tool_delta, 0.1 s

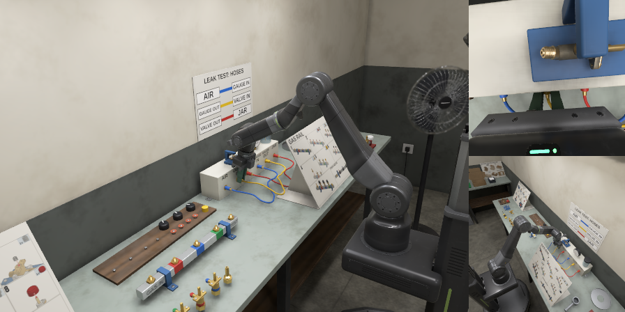R -4 691 1415, -18 98 12, 59 0 81, 13. Base. Camera 742, -2 38 93, 100 5 0

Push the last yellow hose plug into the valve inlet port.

R499500500500500500521
